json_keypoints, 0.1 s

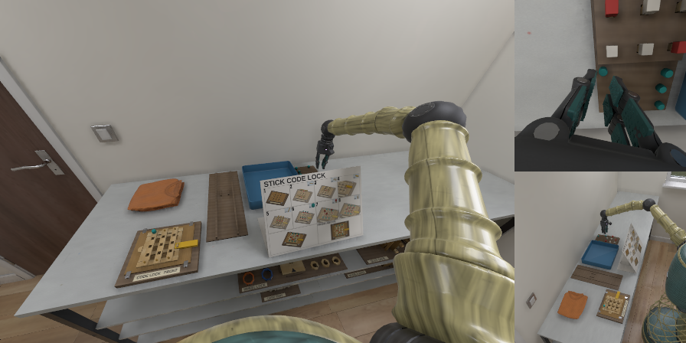R 866 -627 913, 0 -1 -100, 42 91 -1, 22. Base. Camera 134 -24 1501, 77 -21 -60, -27 -96 0
{"arm": {"points": [866.5, -625.6, 1033.0, 857.5, -645.8, 913.1, 875.1, -607.2, 912.8]}, "base": [0.0, 0.0, 0.000]}

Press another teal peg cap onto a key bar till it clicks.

{"arm": {"points": [867.0, -626.1, 1030.0, 858.0, -646.2, 910.2, 875.6, -607.6, 909.9]}}
